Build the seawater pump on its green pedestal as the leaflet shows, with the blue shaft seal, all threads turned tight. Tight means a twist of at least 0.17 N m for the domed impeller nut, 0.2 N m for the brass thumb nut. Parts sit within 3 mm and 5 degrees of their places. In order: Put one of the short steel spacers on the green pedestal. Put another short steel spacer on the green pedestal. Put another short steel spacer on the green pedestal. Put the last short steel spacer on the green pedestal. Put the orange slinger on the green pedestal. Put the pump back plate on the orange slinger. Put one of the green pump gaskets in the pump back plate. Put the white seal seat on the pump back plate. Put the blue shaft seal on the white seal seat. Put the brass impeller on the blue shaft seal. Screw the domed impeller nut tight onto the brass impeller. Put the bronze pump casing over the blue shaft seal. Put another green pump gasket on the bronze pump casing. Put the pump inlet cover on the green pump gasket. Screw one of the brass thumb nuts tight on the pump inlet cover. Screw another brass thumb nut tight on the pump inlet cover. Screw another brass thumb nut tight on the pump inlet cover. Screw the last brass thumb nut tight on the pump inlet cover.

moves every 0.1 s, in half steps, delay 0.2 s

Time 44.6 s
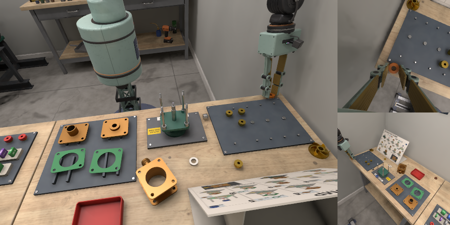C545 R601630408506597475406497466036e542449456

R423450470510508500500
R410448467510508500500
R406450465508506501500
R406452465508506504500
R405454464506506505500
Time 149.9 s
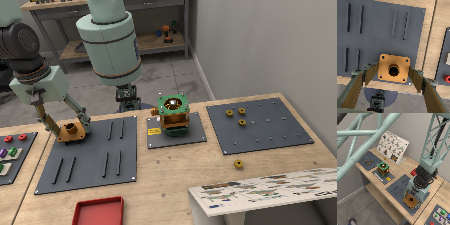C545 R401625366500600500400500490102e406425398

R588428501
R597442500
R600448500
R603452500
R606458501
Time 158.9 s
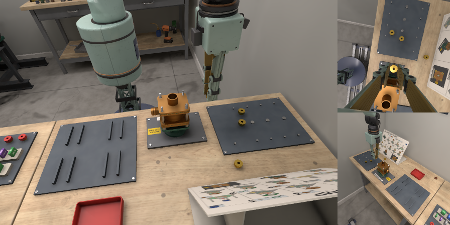C545 R524596368502600500515500401026e480416425

R433480470500496503500
R457502480
R479514488498498504500
R496516495
R500506500
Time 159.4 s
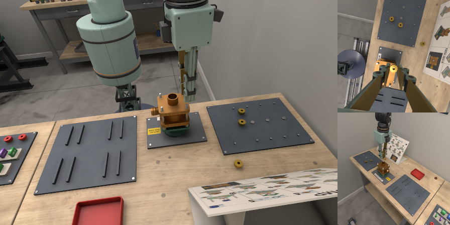C545 R507591360501600500518500402026e471414423

hold
hold
R500502500
R500506500
R500510500
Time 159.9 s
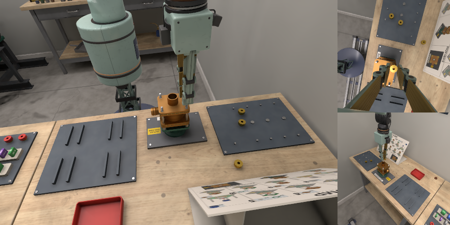C545 R507592360500600500519500402026e472414423

R500510500
R500510500
R500510500
R502512499
R500512500
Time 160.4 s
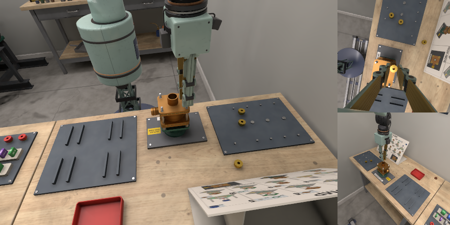C545 R507595360500600500519500402026e472416422

R500512500
R500508500
hold
hold
R500502500500534500500
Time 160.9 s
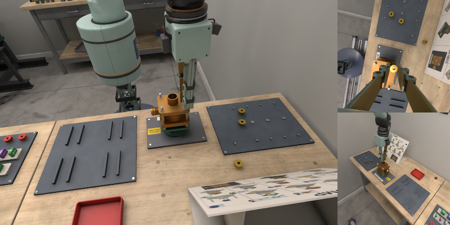C545 R508597360500600500519500402026e473417420

R499502498500568500500
R499502498500582500500
R499502498500584500500
R500502500500584500510
R499502498500558500506
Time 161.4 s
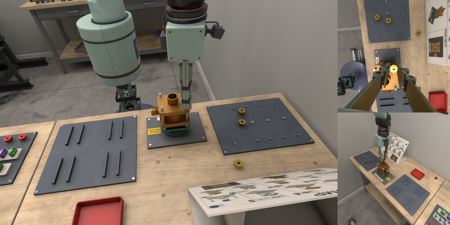C545 R508597360500600500466500406026e473417420

R499502498500524500500
R500500500
hold
R488500504
R475500506
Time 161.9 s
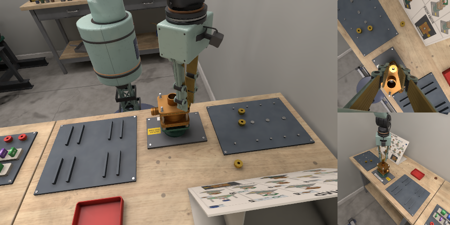C545 R507597360500600500443500418032e473417420

R495498494
R530498473
R542500476
R529500498
R494500525
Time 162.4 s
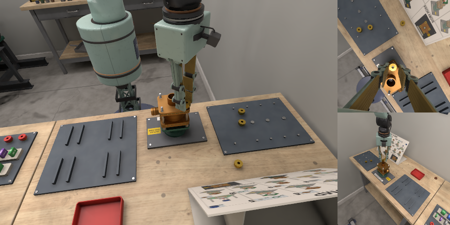C545 R510597358500600501443501418032e474418419

R465500536
R456500525
R470498500
R507500472
R537502462
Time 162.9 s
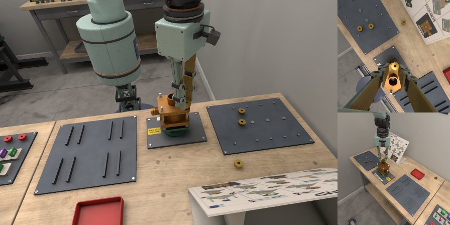C545 R505597362500600499443499418032e471415421

R545502474
R529500498
R494500525
R465500536
R456500525
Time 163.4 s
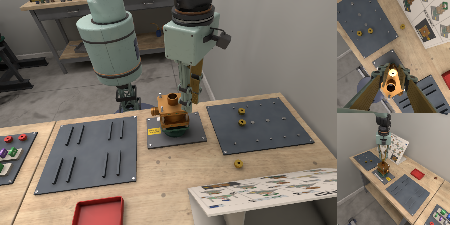C545 R510597359499600500443500418033e475418420

R470500500
R505500474
R536502465
R545500474
R530500497
